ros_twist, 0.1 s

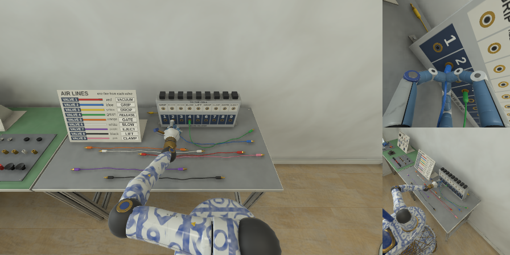R 656 258 914, 98 0 -22, 11 -87 49, 0, tips 0 -8 132, 5 3 132, -6 4 132. Base. Head 0 48. Camera 16 151 1595, 67 0 -74, 0 -100 0

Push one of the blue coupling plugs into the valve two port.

twist: {linear: {x: -0.032, y: 0.000, z: 0.000}, angular: {x: 0.00, y: 0.00, z: 0.00}}
gripper: {position: 0.013}
thumb: {thumb_x: 0.000, thumb_y: -0.113, thumb_z: 0.051}
index: {index_x: 0.131, index_y: 0.079, index_z: 0.061}
middle: {middle_x: -0.131, middle_y: 0.079, middle_z: 0.061}
cmd_vel: {linear: {x: 0.004, y: 0.000}, angular: {z: -0.01}}
head: {pan: 0.00, tilt: 0.00}
